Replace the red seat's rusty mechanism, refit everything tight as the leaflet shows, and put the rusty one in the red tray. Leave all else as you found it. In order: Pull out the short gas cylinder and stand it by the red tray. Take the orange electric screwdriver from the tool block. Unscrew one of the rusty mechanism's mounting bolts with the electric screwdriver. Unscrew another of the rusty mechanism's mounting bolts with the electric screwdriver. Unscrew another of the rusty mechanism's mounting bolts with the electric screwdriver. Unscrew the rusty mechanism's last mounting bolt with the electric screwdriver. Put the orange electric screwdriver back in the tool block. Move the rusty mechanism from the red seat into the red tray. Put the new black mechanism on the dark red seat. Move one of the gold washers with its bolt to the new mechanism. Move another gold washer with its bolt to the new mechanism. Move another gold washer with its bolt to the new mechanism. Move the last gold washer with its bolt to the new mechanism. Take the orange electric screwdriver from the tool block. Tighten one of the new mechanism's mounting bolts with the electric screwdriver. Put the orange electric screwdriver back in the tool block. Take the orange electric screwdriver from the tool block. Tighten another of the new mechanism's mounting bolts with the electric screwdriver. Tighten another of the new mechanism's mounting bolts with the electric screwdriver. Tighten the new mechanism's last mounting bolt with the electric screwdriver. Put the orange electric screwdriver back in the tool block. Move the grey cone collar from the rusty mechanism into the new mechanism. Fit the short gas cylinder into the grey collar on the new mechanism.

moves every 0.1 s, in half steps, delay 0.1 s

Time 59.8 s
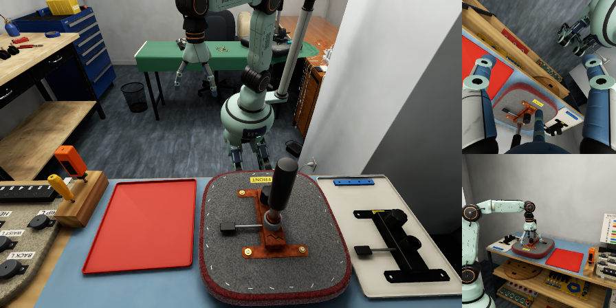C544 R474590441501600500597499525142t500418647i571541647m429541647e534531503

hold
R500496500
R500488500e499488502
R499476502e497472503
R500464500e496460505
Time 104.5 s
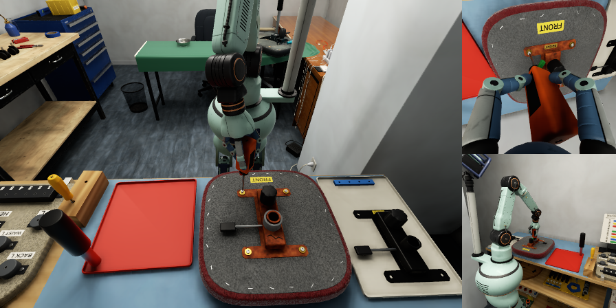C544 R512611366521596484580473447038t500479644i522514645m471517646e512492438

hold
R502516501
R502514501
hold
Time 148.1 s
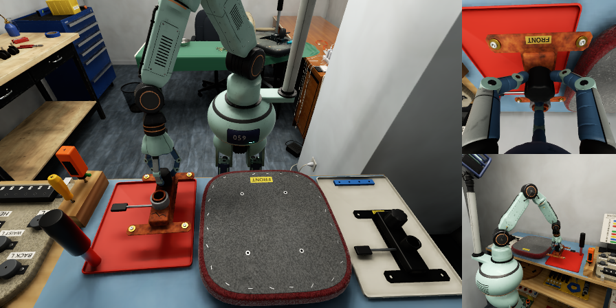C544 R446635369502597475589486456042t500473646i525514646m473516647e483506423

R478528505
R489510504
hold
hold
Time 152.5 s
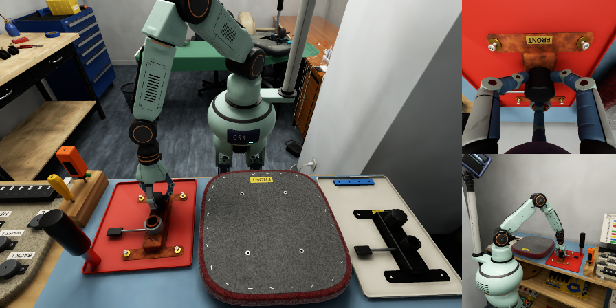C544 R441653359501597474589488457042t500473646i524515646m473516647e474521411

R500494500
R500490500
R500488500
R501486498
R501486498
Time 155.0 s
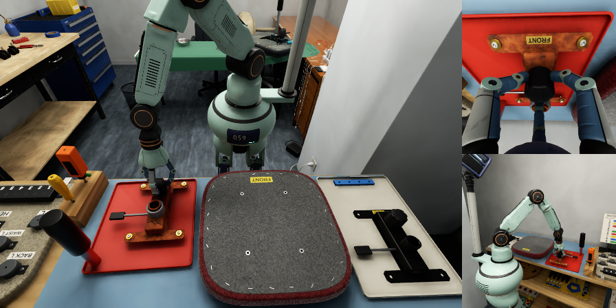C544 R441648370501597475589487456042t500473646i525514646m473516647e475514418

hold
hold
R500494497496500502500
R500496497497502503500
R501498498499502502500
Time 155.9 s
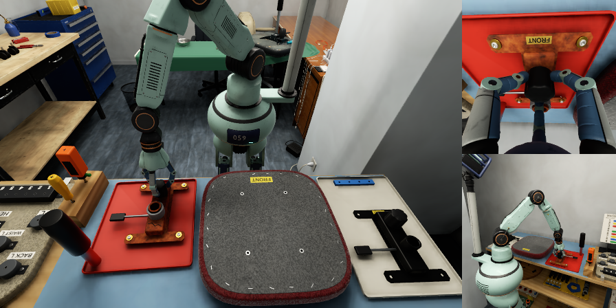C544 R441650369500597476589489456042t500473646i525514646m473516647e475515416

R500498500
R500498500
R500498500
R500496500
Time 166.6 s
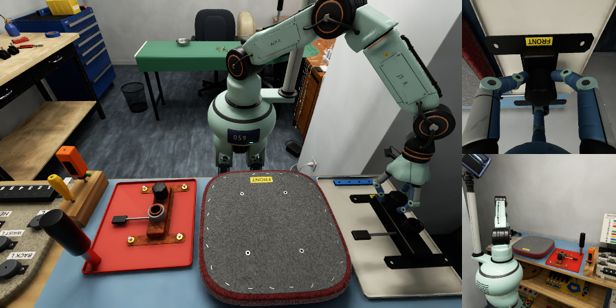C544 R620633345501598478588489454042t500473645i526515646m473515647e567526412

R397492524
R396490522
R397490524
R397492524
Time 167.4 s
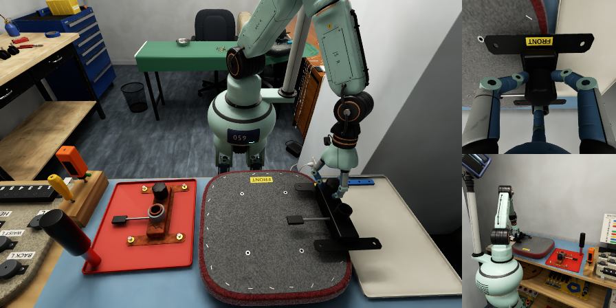C544 R576631355501598478588489454042t500473645i526515646m473515647e543506418

R397490524
R397492524t500523489i468482482m535484479
R400492520
R405490520
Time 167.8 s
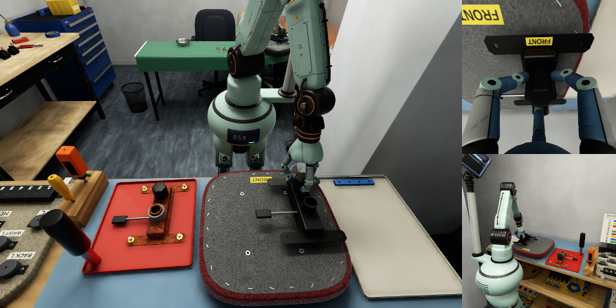C544 R553631360502598478588488454042t500473645i526515646m474515647e532500422

R418490517
R433492515
R451492511
R465492507496500502500
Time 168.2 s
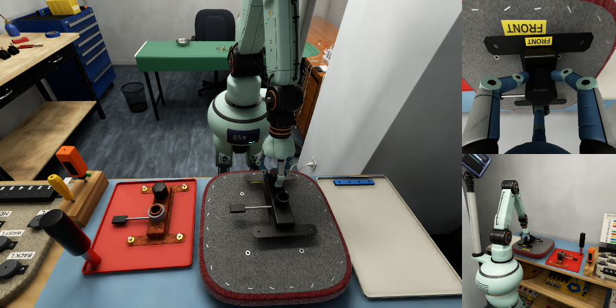C544 R535631364502598479588488454042t500473645i527515646m474515647e524497425

R483492504
hold
hold
R498502477i467483481
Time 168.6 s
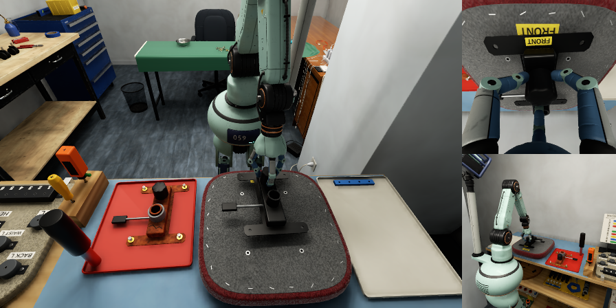C544 R531630365501598478588489455042t500473645i527515646m474516647e522497426

R496510455496502499500
R496512445494504498500
R497510453494504498500
R497510472
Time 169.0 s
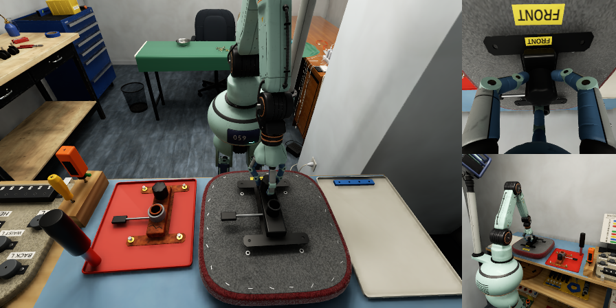C544 R531633357502597478588488453042t500474645i527515646m474516647e523500420

R499512489
R498504499496500499500
R499498502i466484481m535483478
hold
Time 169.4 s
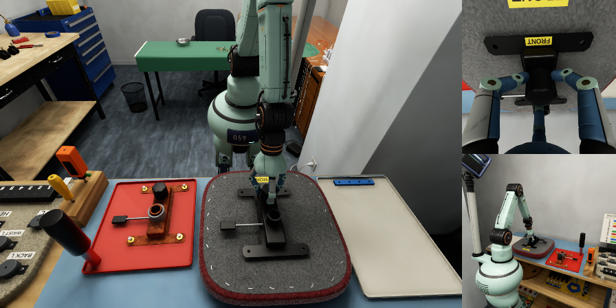C544 R530637353502597477587487453042t500474645i527515646m474516647e523503415

hold
R499494502
R499496502498500499500
R500500503
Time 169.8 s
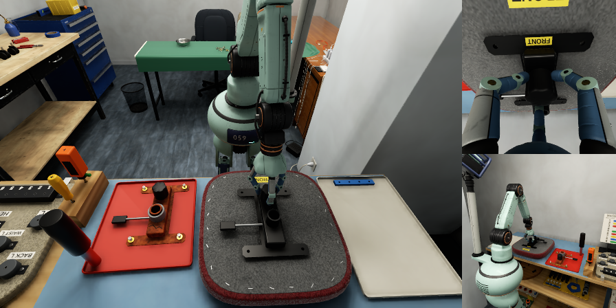C544 R530637353502597477587487453042t500474645i527515646m474516647e523503415

R500500503
R499500502
R500500500
hold
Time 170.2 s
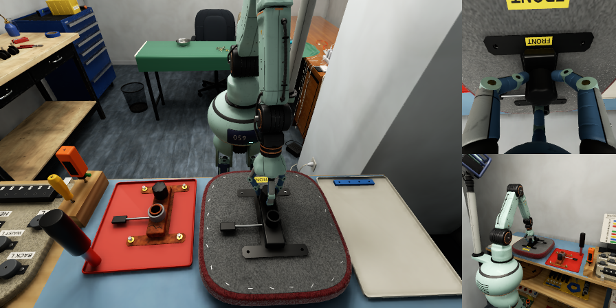C544 R530638353503598478587487453042t500474645i527515646m474516647e523504414

hold
R502496501
R503496503
hold
hold
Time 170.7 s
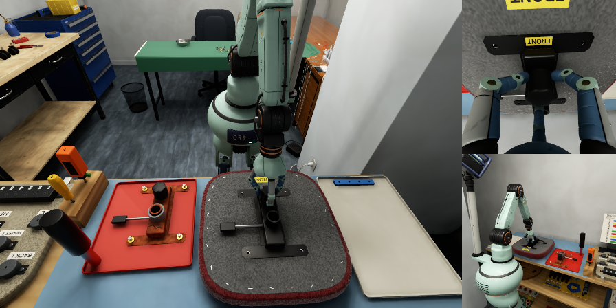C544 R531639353503598478587487453042t500474645i526515646m474516647e523504414

Rt500522490i466484481m536483477
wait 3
R497496500
hold
hold
R498492499
R498486499
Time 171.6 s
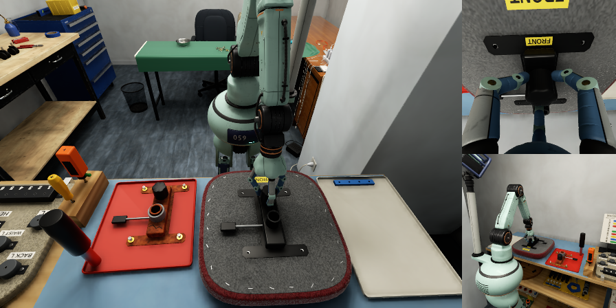C544 R531639353503598478587487453042t500474645i527516646m474516647e523504414

R500482500
R499482502
R499486502
hold
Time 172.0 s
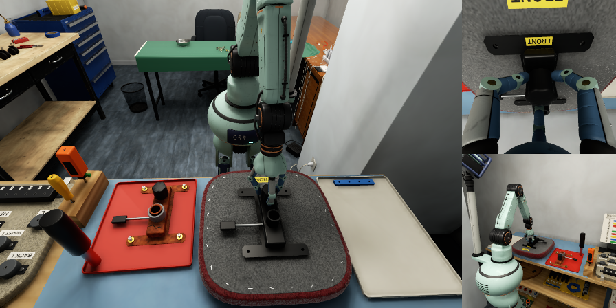C544 R531637353503598478587487453042t500474645i527516646m474516647e523504415

hold
hold
R500496503496500499500t500521491i466485481m536483476
R500498503
R499500502
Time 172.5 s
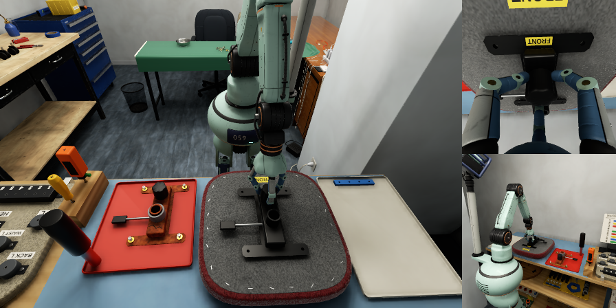C544 R531637353503597478587486453042t500474645i526516646m474516647e523503415

R499500502
R499502502
R499502502
hold
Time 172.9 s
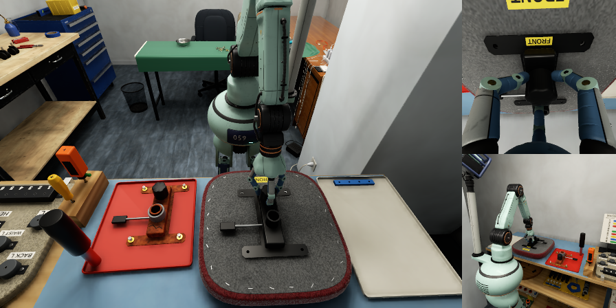C544 R530638353503597478587486453042t500474645i526516646m474516647e523504414

hold
R502496501
hold
hold
hold
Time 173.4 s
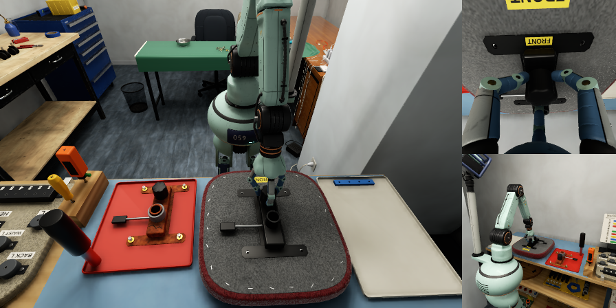C544 R530639353503597478587486453042t500474645i526516646m474516647e523504414

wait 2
R502492501
R502486501
R500482500
R498482499
R498486499
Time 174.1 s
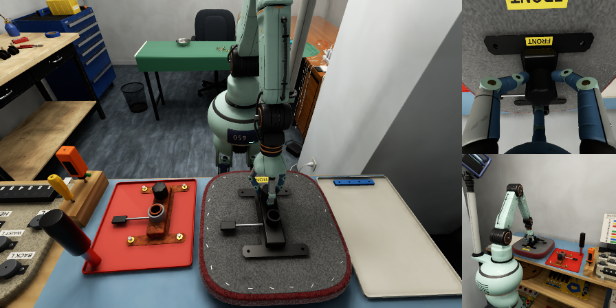C544 R531637353503597478587486453042t500474645i526516646m474516647e523504415

R500490500496500499500
Rt500520492m537484476
hold
hold
R499496502496498502500
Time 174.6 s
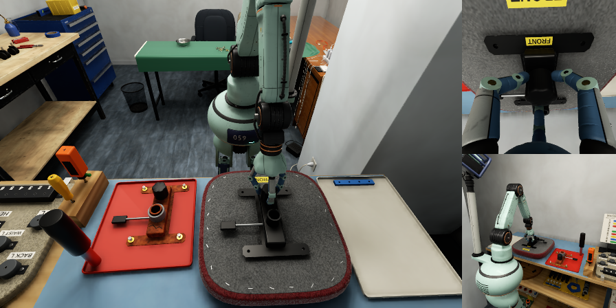C544 R531637353504597478587486453042t500473646i526516646m474516647e522503416

R497498503
R497500503
R499500502
R499502502
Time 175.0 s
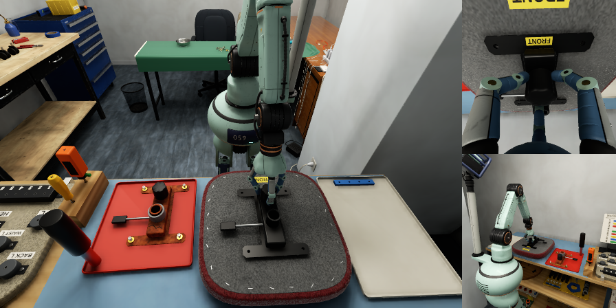C544 R530637353503597477587486453042t500473646i526516646m474516647e523504415

R499502502
hold
hold
R502496501
hold
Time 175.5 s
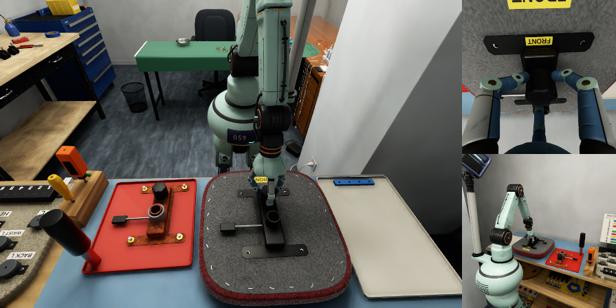C544 R530639353503597478587487453042t500474646i526516646m474516647e523504414

hold
hold
R500496500
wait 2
R500492500
R500488500
R500484500
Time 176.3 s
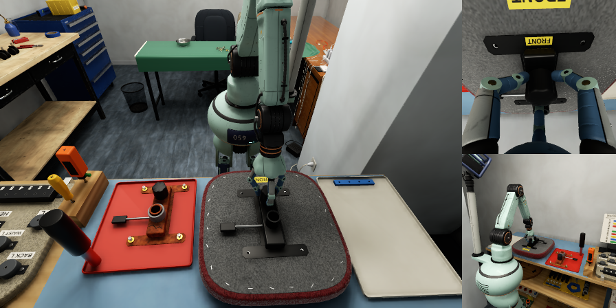C544 R530638353503597478587487453042t500474646i526516646m474516647e523504414

R499482502t500519492m537484474
R499484502
hold
hold
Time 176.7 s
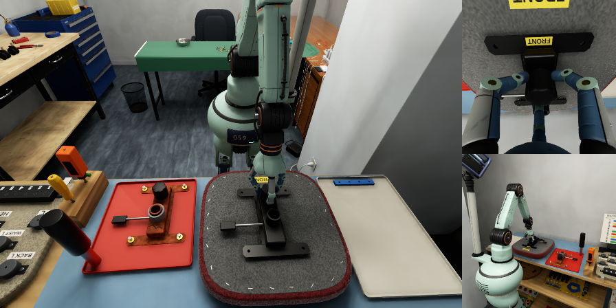C544 R530637353503597478587486453042t500473646i527515646m474516647e523503416

hold
R500496500497500500500
R500498500499500502500
R500498500500502500500
R500498500500502500500
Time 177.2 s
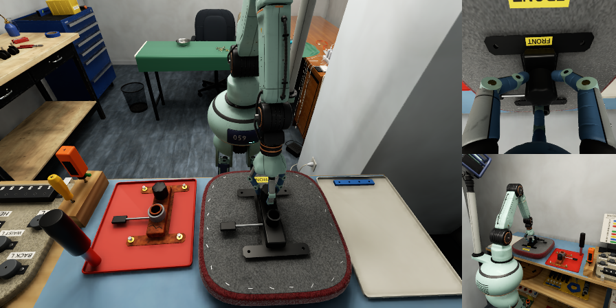C544 R530637353503598478588487453042t500473646i527515646m474516647e523504415

hold
hold
hold
R502494501
R502494501494502501500
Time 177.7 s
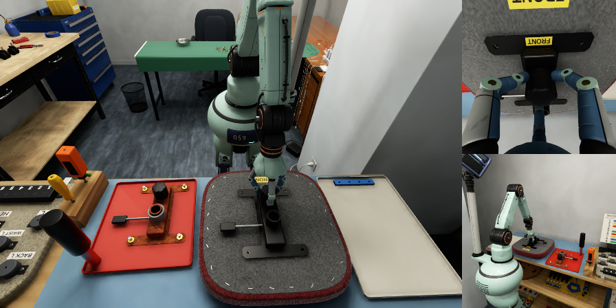C544 R530638353502598480587488452042t500473646i527515646m474516647e523504414

Ri465486482m537484475
R499494502
R499496502
R499498502
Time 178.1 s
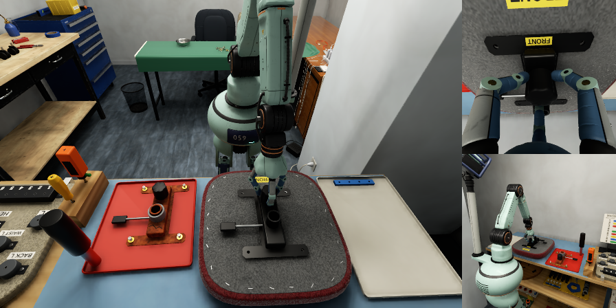C544 R531638353502598479587488452042t500473646i527515646m474516647e523504414

R500498503
R500498503
hold
hold
R500502500500500500500t500510497i481493493m521491490
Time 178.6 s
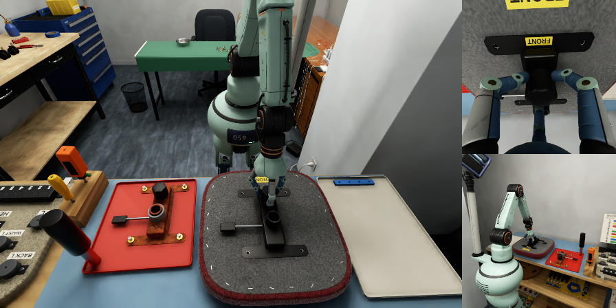C544 R531639353502598479587488452042t500474646i527516646m474516647e523505414

Rt500499500i499500500m501500500
Rt500498500i502501500m498501500
Rt500496500i503502500m497502500
Rt500492500i506503500m495503499
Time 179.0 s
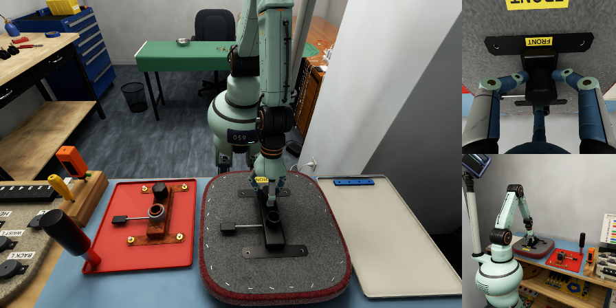C544 R531639353502598480587488452046t500472646i528517646m472517647e523505413

Rt500490500i506503500m495503499
Rt500494500i502501500m497501499
Rm499500500
R500486500
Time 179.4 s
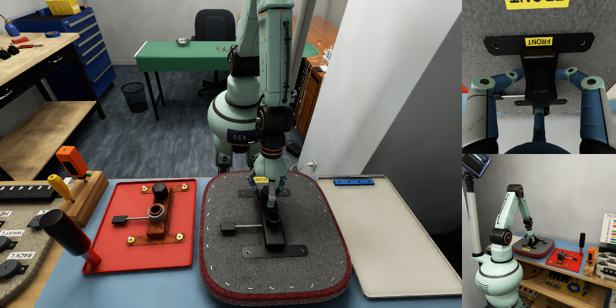C544 R531639353502598479587488452060t500462646i533519646m467519646e523505413

R500462500
R499446502
R500440500
R500446500
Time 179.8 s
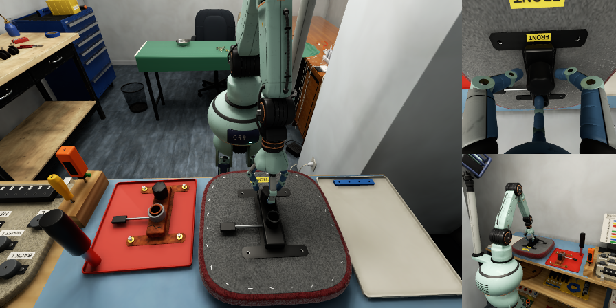C544 R531632353502598479587488452059t500462646i533519646m467519646e523501419

R500458500
R498472499
hold
hold
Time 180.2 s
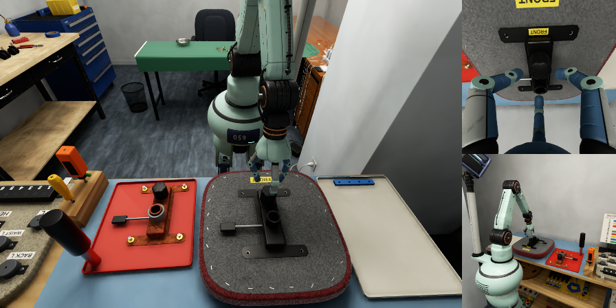C544 R530622353502598479587488452059t500462646i533519646m467519646e522497425

hold
hold
Rt500498501i502501501m498501501
Rt500487504i511506503m489506503
Rt500475504i525514503m475514503
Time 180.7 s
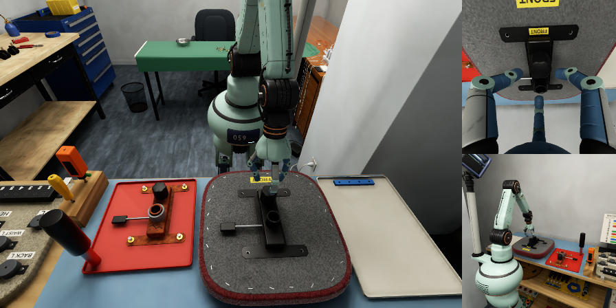C544 R530622353502598479587488452062t500461647i534519647m466520647e522497425

Rt500464500i533519500m471517500
Rt500471497i528516497m472516497
hold
Rt500490498
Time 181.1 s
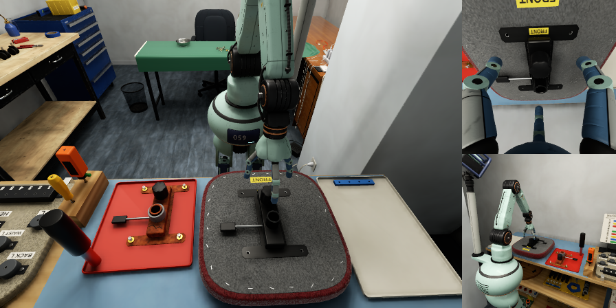C544 R530622353502598479587488452137t500424648i567539648m434538648e522497425

hold
hold
Rt500501500
R487502503t500513500i490494500m510494500
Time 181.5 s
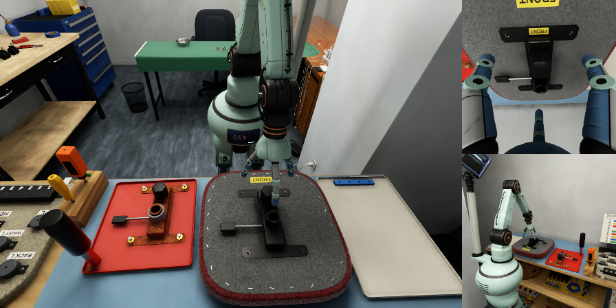C544 R530622353502598479587488452142t500416647i571541647m429541647e522497425

R462508508503500500500t500513500
R436512514504500501500t500511499i491495499m509495499
R417516519504498501500t500507499i491495499m508495499
R407518521504498501500t500506500i490495500m509495500
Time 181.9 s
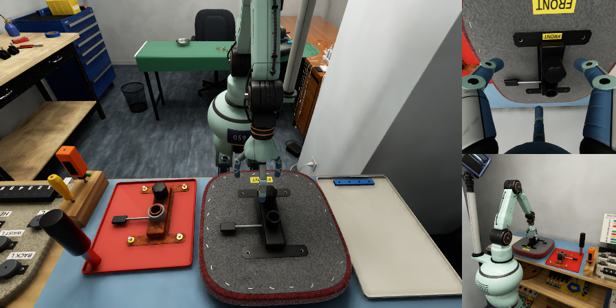C544 R520624356502598481587489452122t500431647i560534647m440535647e519497425

R404520524506498502500t500505500i489494500m510494500
R403520523506498502500t500506500i489494500m510494500
R401522522506500502500t500507500i490494500m510494500
R400522523505500504500t500508500i490494500m510494500
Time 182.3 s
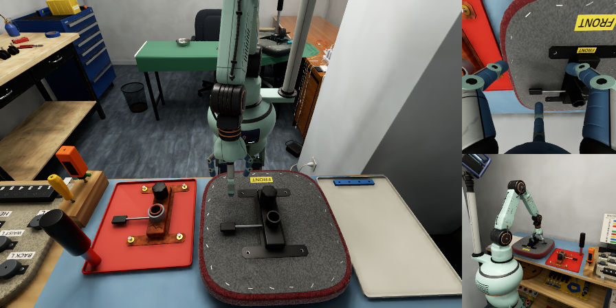C544 R499628361502599485588490453098t500438647i547527647m452528647e511498424

R400520523505498504500t500508500i490494496m510494497
R400520523506498502500t500509500i490494492m510494493
R400520523506498502500t500509500i488493487m510494490
R400522523506498502500t500509499i489494490m511494489
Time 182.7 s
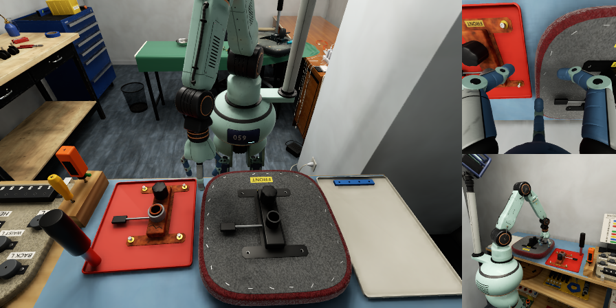C544 R478633366502599488588493454071t500449647i534520641m465520642e501501421

R400522523506500502500t500512493i490494494m510494492
R400520523505500504500t500512490i491495498m510495496
R400520523507498504500t500512488i495497499m508495499
R401522522t500511492i495497500m505497500
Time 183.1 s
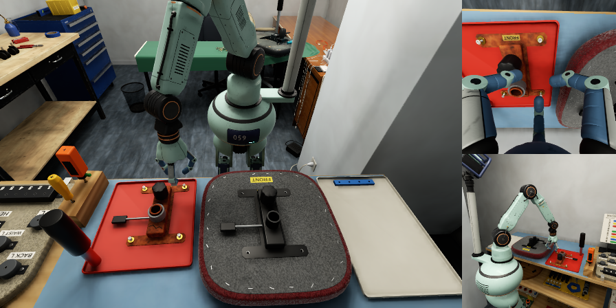C544 R455637372501600492589495455042t500464639i522513633m477513633e489506419

R401524522506498502500t500508496i496497500m505497500
R407532521505498504500t500507499
R414548519505498504500t500505500
R428558518t500505500
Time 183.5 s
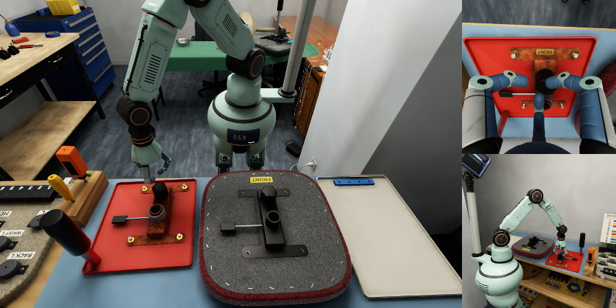C544 R434644376501600496590498456028t500474633i517510633m483510633e476513417

R444564514503500503500t500503499i498499499m502499499
R460558508t500505498i495497497m505497497
R472546505502500501500t500501499i498499499m502499499
R483528504t500503499i496498498m504498498
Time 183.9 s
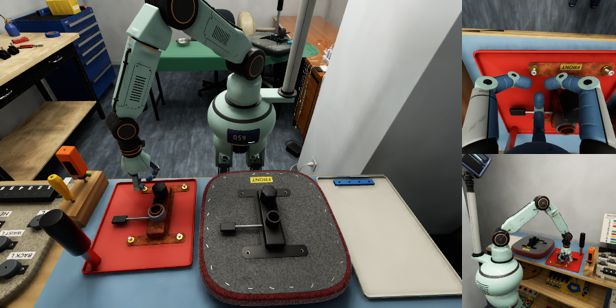C544 R423657379500600498590499456019t500480632i514508631m486508631e465525414

R493512502t500501501i503502501m497502501
hold
Ri503502502
Rm499501501
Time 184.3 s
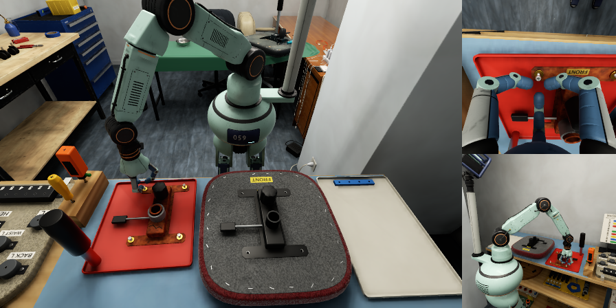C544 R421659380500600499590500456021t500481632i516509632m484509632e463528413

R500508503
R501520506503500500500
R501528506
R500528503
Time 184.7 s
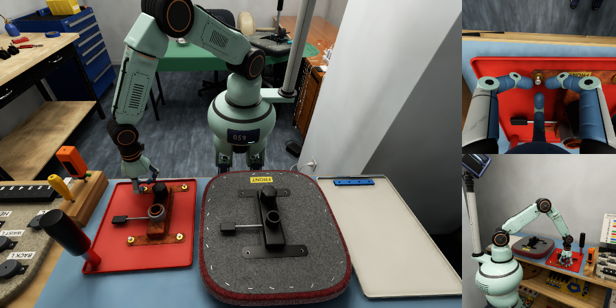C544 R421662381500600500590500456022t500481632i517509633m484510632e462529413

R500522500
R500518500
R500514500
R500512500
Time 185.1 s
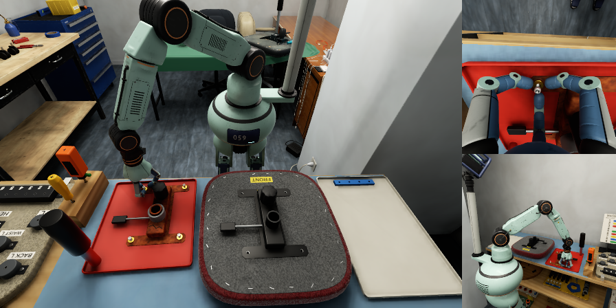C544 R421667381500600500590500456022t500481633i517509633m484510632e460532411

R500508500
hold
R500504500
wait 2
Rt500505500i496498500m504497500
R498502499
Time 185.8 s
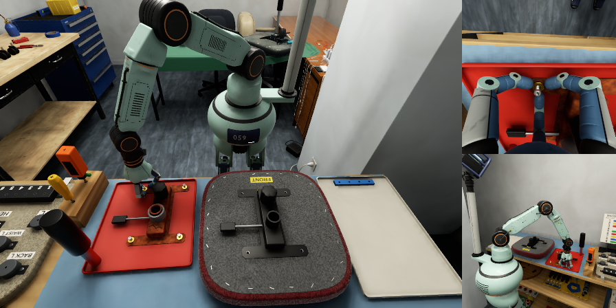C544 R421668381500600500590500456022t500481632i516509632m484510632e460533411

hold
R500500500t500504500i496498500m504498500
R500498500t500500499i498499499m502499499
R500496500t500502498i496498497m504497497
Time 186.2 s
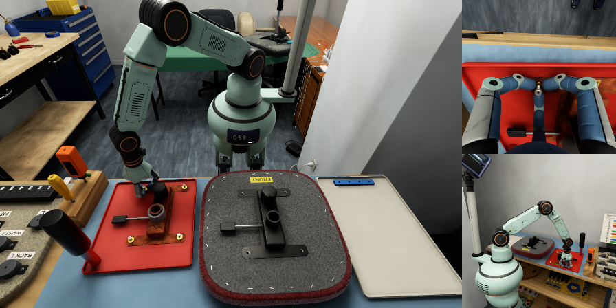C544 R421668380500600500590500456013t500486633i513508633m487508633e460533411

R500494500
R500492500t500504498i495497497m505497497
R500490500m506497497
R500488500t500505497i494496496m507497496
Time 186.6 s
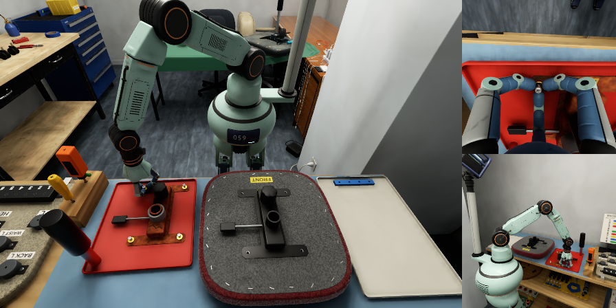C544 R421666380500600500590500456013t500485632i512507632m488507632e460533411

R500488500m507496495
R500490500t500505497
R500494500
hold
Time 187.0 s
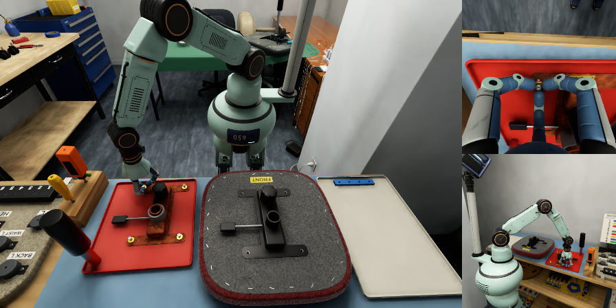C544 R421664380500600500590500456013t500485632i512507632m488507633e461531412

hold
hold
R504470498
R513438497
R539422494
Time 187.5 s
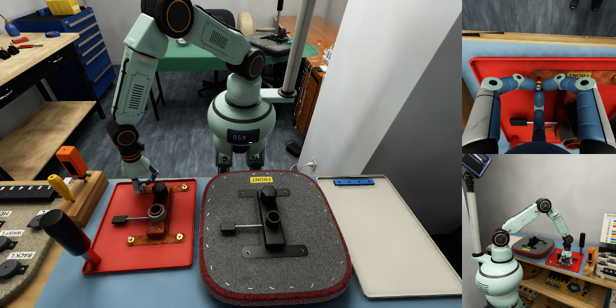C544 R422659380500600500590500456013t500485632i512507632m488507633e462529413

R566428490
R584438484503502500500
R595452483
R602472484501502498500
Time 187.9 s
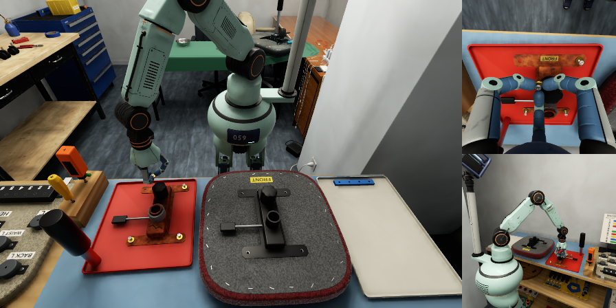C544 R437645378499600500590501456013t500485632i512507632m488507633e474516416

R608486483498502499500
R608494480498502499500
R608496480
R609498482501502498500i494495496
